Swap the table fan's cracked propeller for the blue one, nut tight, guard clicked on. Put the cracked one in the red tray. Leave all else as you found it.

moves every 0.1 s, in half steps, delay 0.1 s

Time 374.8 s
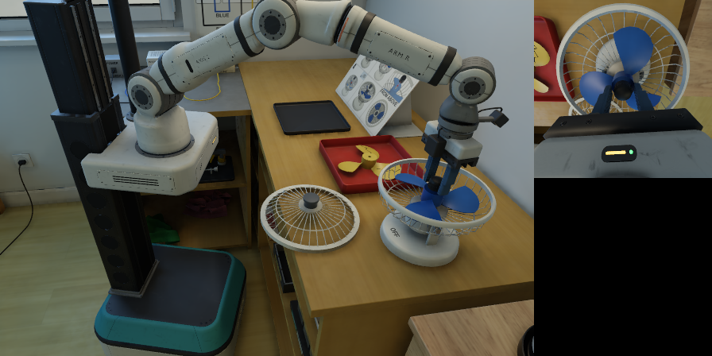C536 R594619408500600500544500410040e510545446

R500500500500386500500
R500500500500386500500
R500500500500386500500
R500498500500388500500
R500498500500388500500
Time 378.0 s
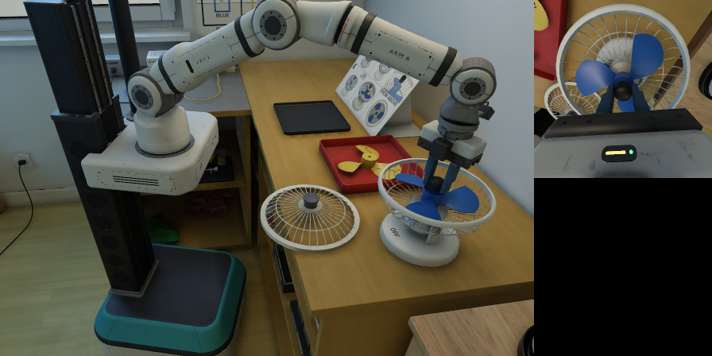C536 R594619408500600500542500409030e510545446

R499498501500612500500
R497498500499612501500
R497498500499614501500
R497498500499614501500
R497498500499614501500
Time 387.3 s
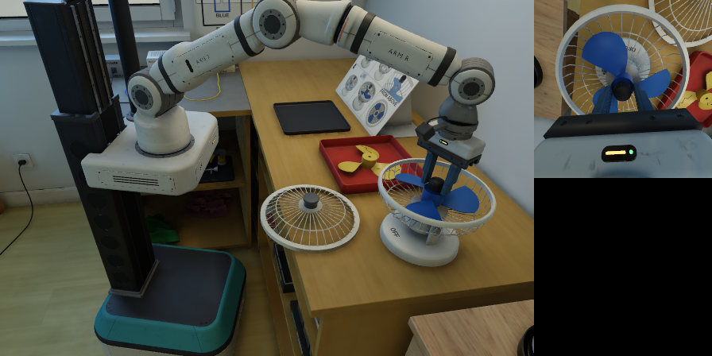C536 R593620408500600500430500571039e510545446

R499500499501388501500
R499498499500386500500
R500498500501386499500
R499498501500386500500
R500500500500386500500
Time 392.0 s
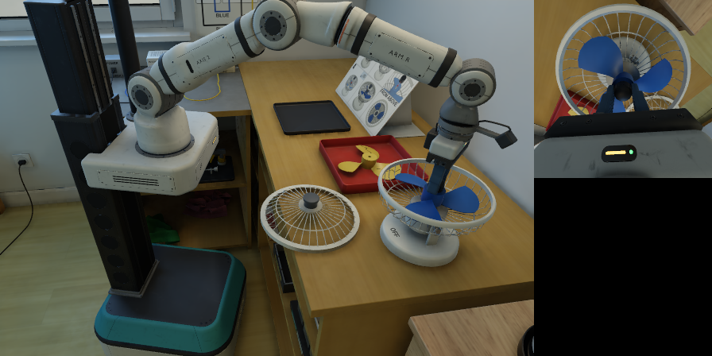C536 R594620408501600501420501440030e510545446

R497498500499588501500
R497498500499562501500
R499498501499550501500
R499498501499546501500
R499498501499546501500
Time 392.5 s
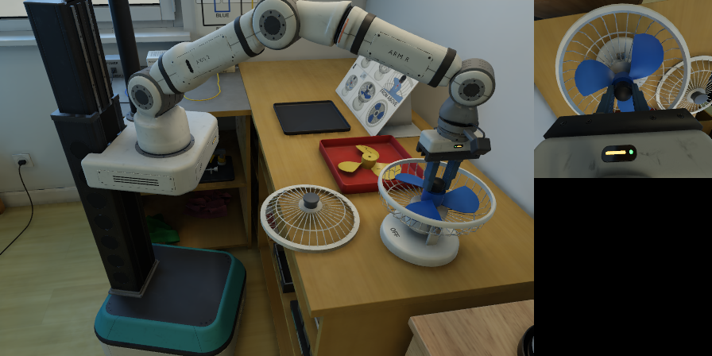C536 R594620408501600500400501496030e510545446

R499498501500546503500
R499498501500546503500
R499498501499546501500
R499498501500546500500
R499498501500546500500
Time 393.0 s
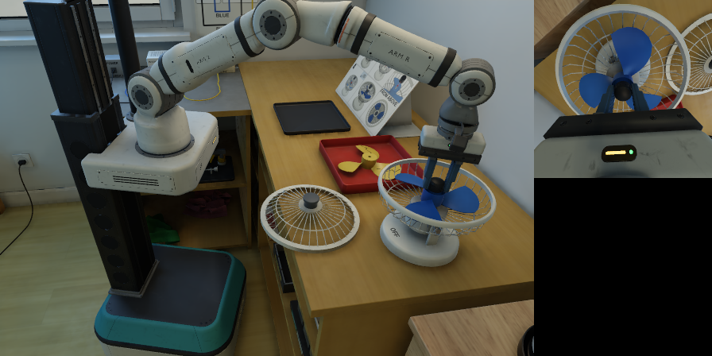C536 R594620408500600500407500537030e510545446

R497500500500546500500
R497500500500544500500
R497500500500530500500
hold
hold
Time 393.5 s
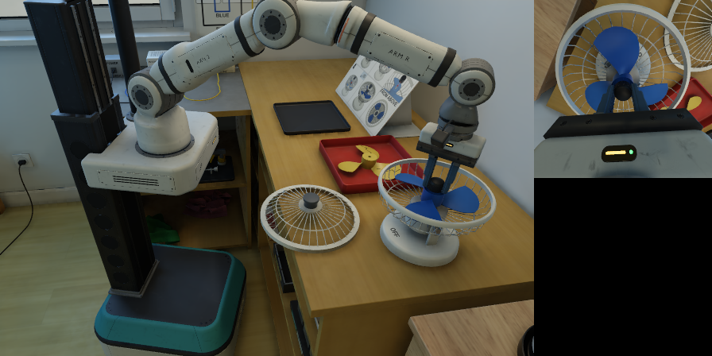C536 R594620408501600500421501562029e510545446

R497500500501502501517
hold
hold
hold
hold
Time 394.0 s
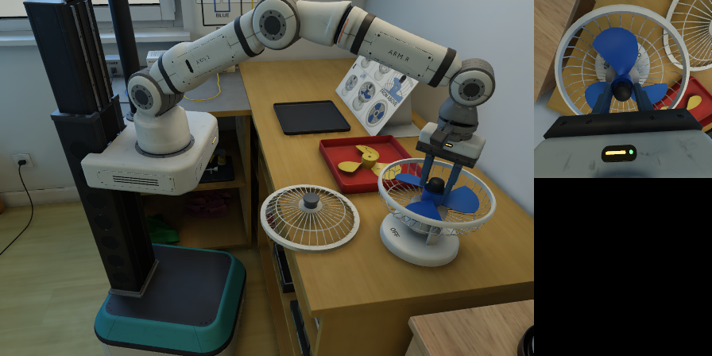C536 R593620408500600500422500562046e510545446

hold
R500494500
R500476500497494500500
R500452500496484498512
R493426501496474498500
R481416504493464498500
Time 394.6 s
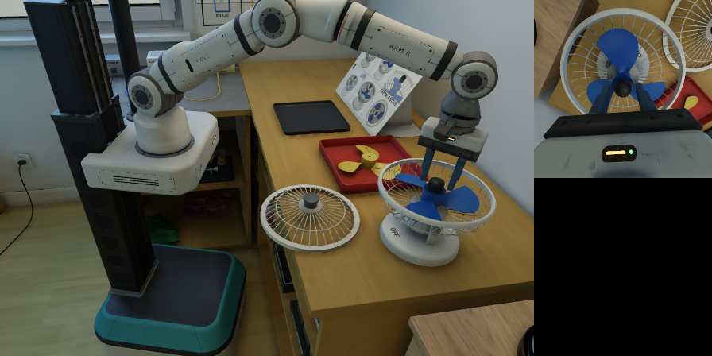C536 R593613408501600499417501556046e508542447

R453436514490454498500
R421466527487446498500
R403486530487442498500
R400494530487442498500
R403500530489442500500
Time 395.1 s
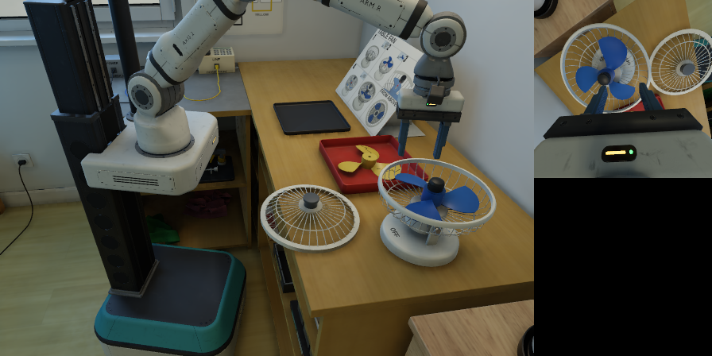C536 R576601413506599489401507512058e488517457

R401500532489442500500
R401500532489442500500
R402500533489444500500
R404500535489444500500
R404502535489442500500
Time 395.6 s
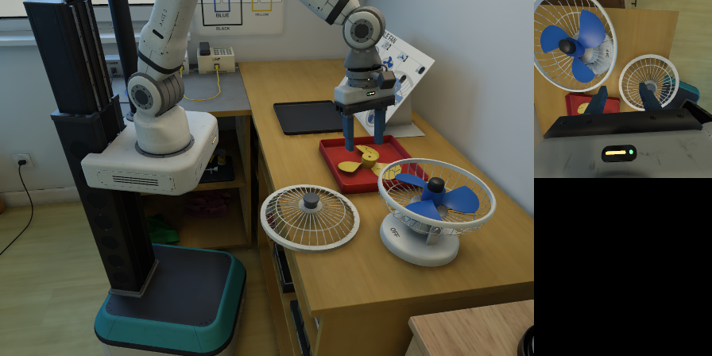C536 R550601421515597483409507459058e463502467

R407510532489442500500
R414522528490446498500
R435542522490454498500
R460558515492464500500
R483572508496474501500
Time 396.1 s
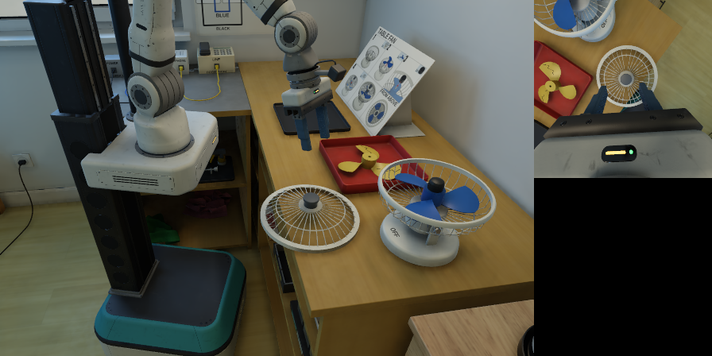C536 R529608428526595483438502421058e447498473

R496576501497480500500
R501574499497484500500
R506566497497488500500
R513554493
R516538491
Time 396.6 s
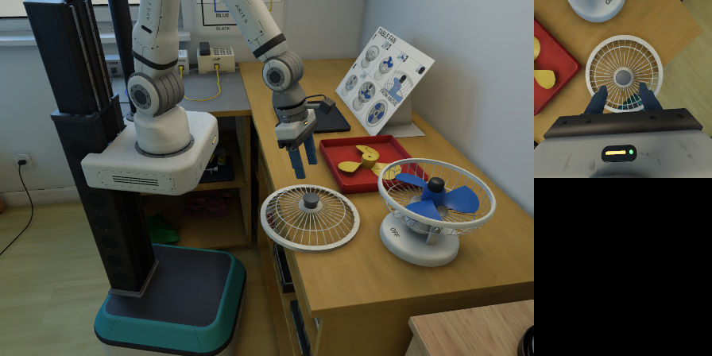C536 R528627428528595484452500412058e460501466

R510518493
R503504497
hold
hold
R506516497
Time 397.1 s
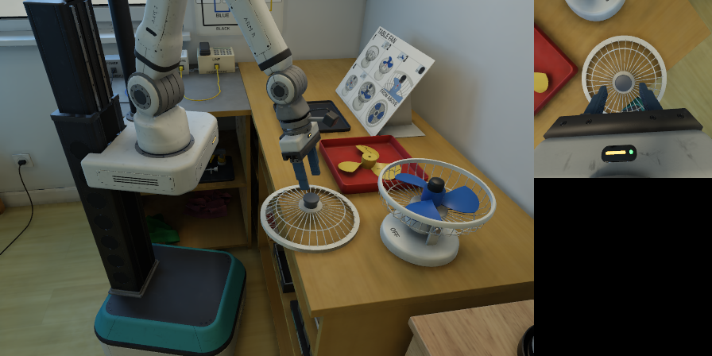C536 R530631427528595484452500412058e462503465

R509532495
R510540493
R507540496
R504536499
R503534500
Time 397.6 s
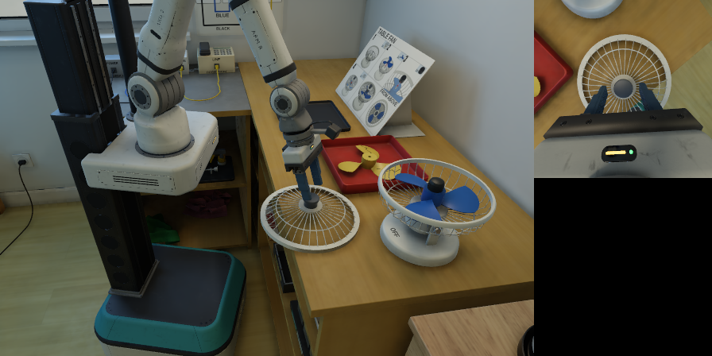C536 R532639426528595484452500412058e471507460

R500530500
R500524500
R500514500
hold
hold
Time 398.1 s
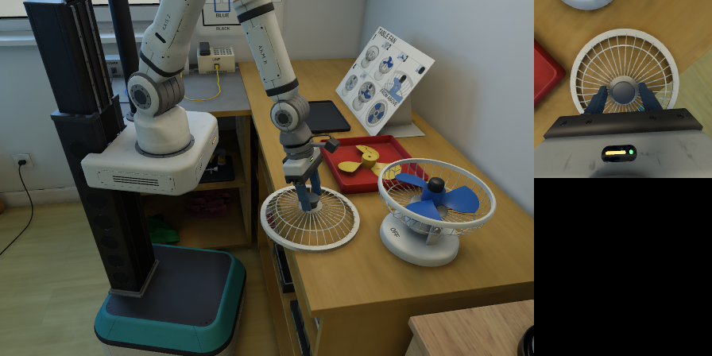C536 R533646426528595484452500413058e475509458

R499500499500500500460
R499500499500500500460
R500500500500500500460
R500500500500500500460
R500500500500500500460
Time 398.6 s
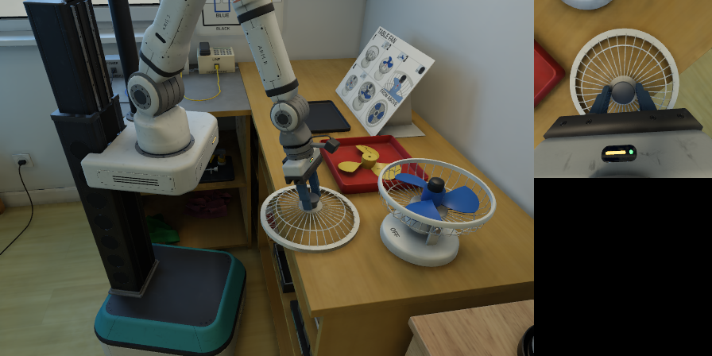C536 R533646426528595484452500412040e475509458

R500500500500500500490
R500500500500500500490
R500500500500500500490
hold
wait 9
R501478499
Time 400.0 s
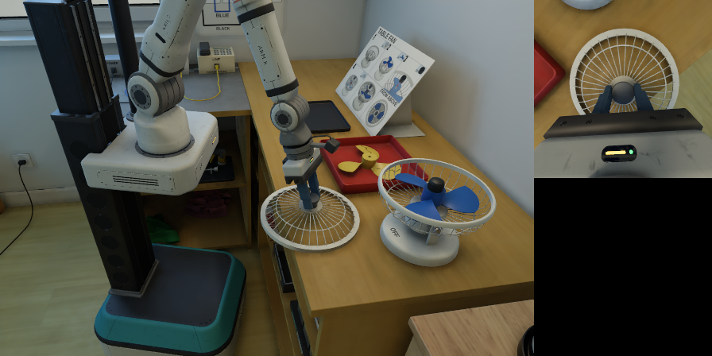C536 R533646426528595484452500413039e475509458

R501452499
R500422500500498500500
R499406501
R500396500
R501394499
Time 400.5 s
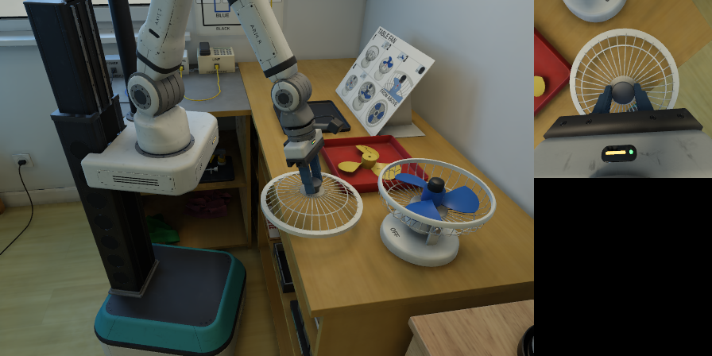C536 R533628426528595484452500412039e460502466

R501394499500498500500
R503396497
R519402494
R540414487500498500500
R569442480
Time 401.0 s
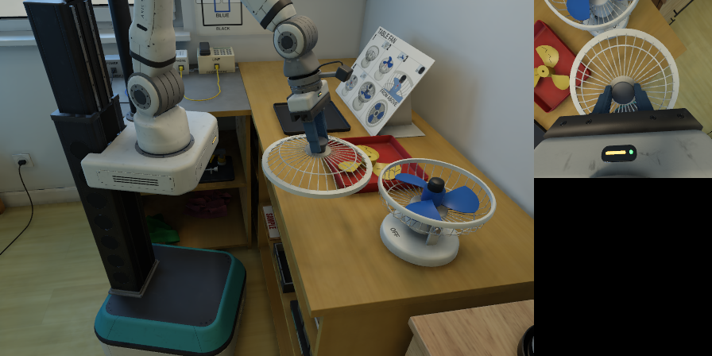C536 R535601425528595485453500412039e449498472

R589470472500498500500
R600490470499498499500
R602498469500496497500
R599500468
R600500467499498499500
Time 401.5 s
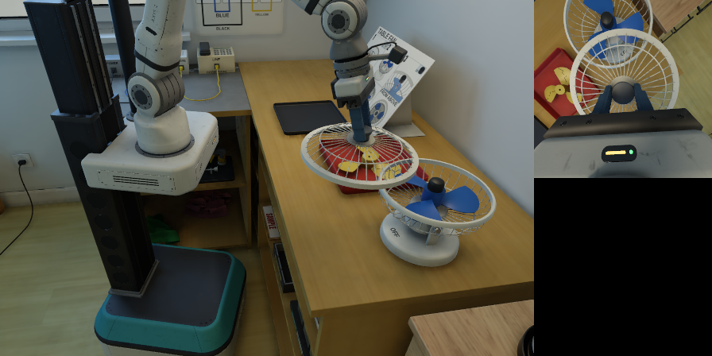C536 R559595418529595486456500410039e468505464

R602500469499498499500
R600500470
R597498470500498500500
R590500471500496500500
R570510479
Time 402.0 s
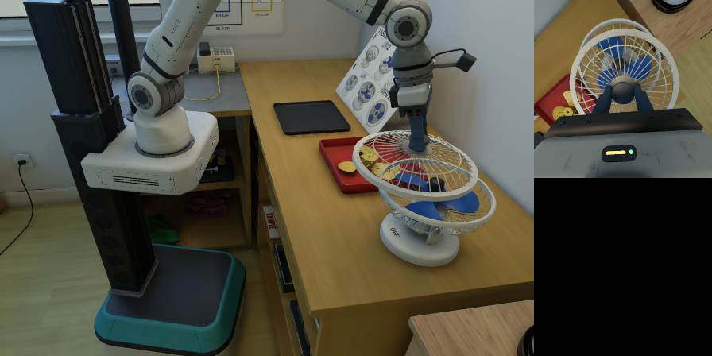C536 R586595410528595487457500409039e489519455

R546520485
R523524492
R509526497
R503516500
hold
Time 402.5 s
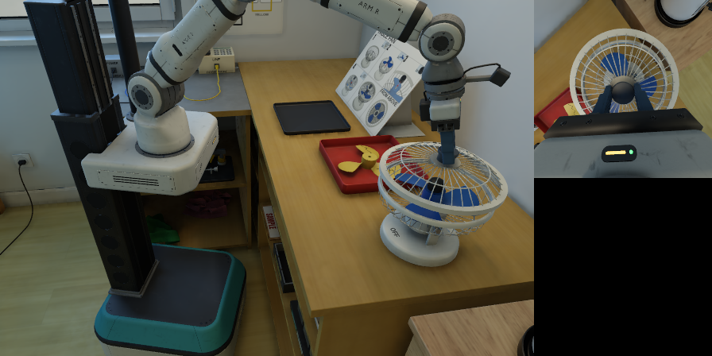C536 R595601407529595487458500409039e495525452

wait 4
R499498501
hold
hold
hold
R497512500
R499524499
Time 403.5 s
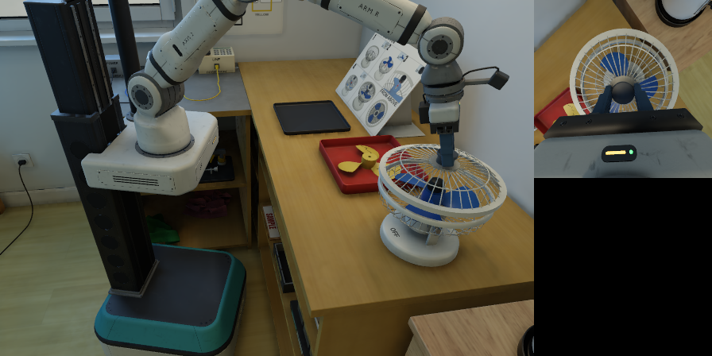C536 R595601407529595487458500409039e495525453

R500528500
R500522500
R499518501
R499516501
R500516500
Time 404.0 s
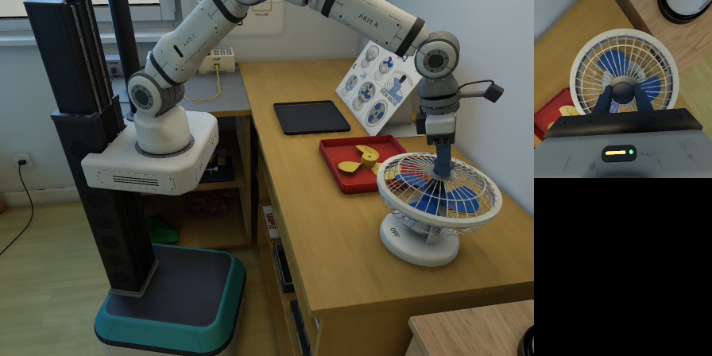C536 R595608407529595487458500409039e497526452

R500516500
R500524500
R500532500
R500538500
R500544500
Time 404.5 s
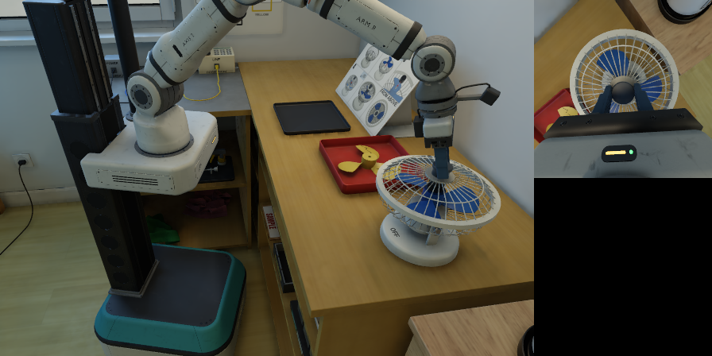C536 R595609407531594486458500409039e497526452

hold
R500544500
hold
hold
R500528500
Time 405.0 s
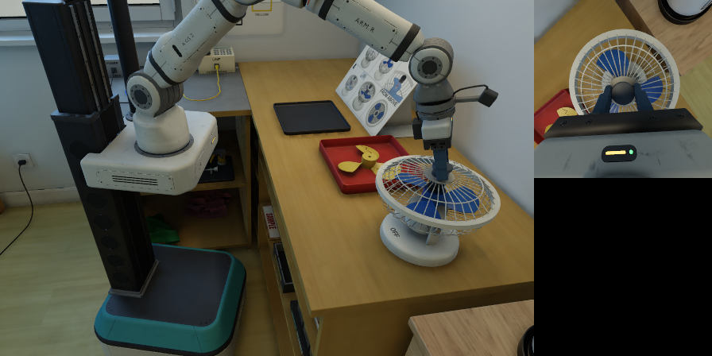C536 R595610407531594486459500409039e497526452

R497516500
R497504500501500504500
R496494501
hold
R496492501
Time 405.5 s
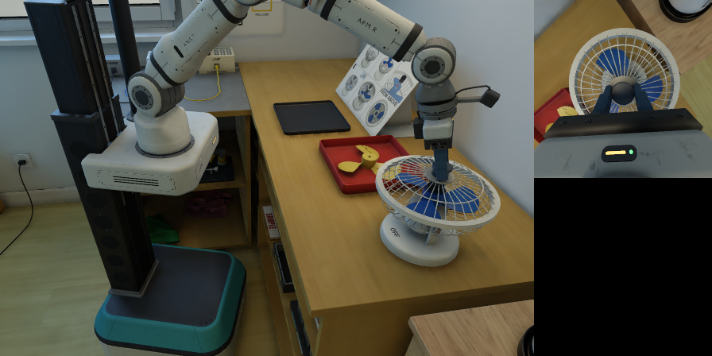C536 R595610407530595487459500409039e496526452

hold
hold
R499498501500500500500
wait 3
R499498501500500500526
hold
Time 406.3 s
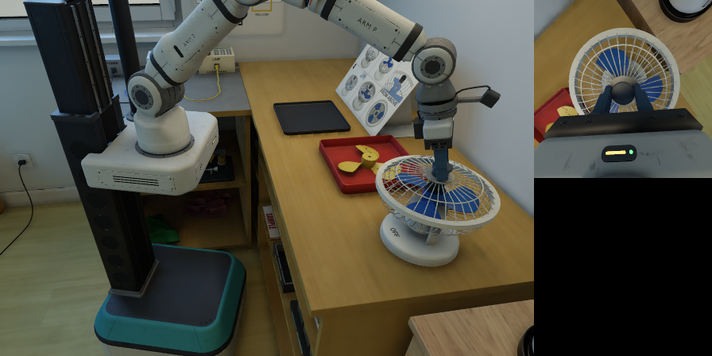C536 R595610407530595487459500409039e497526452

hold
hold
hold
hold
R497492500
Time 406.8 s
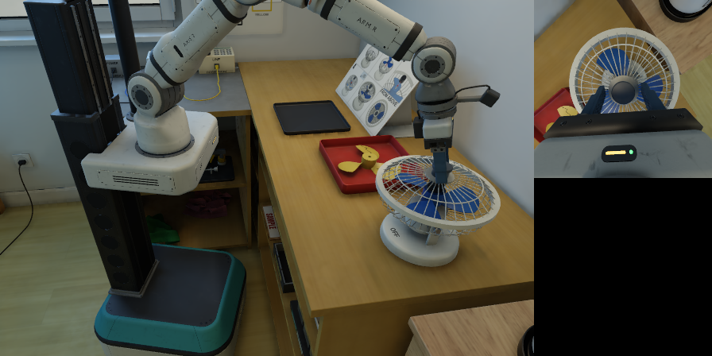C536 R595609407530595487459500409065e496526452

R493472501
R487450504
R477432510
R464426517
R450430525
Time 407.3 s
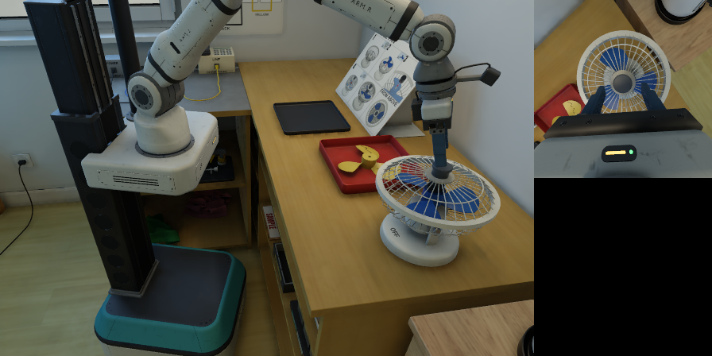C536 R590596409530595486459500409065e490519455

R439438529
R438446527
R445454523
R460466518
R474480513
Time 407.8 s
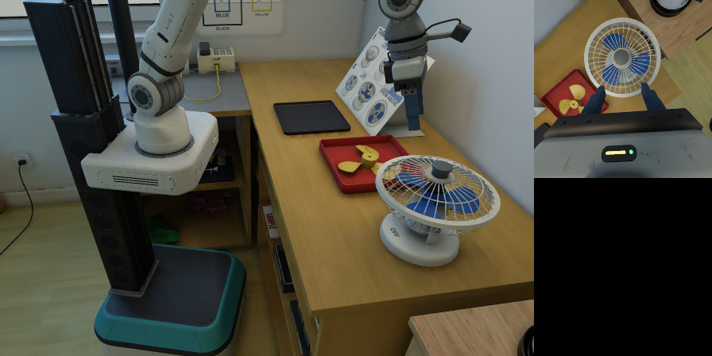C536 R575582416530594486459500409065e475508462

R488492505
hold
hold
hold
hold
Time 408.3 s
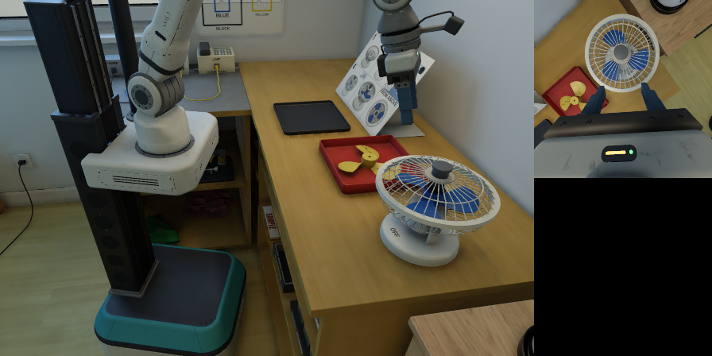C536 R574581417530595487459500409065e474507462

hold
hold
hold
hold
hold
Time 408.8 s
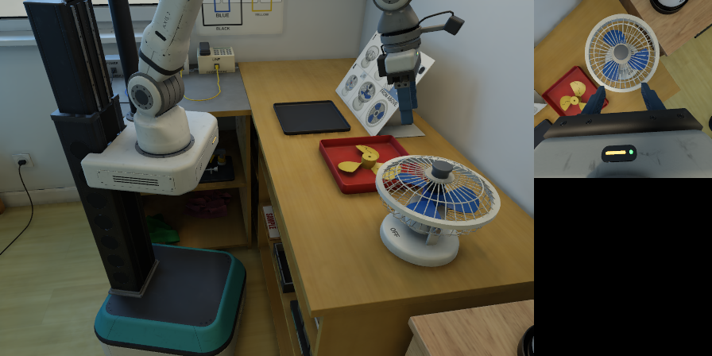C536 R574581417530595487459500409065e474507462

done
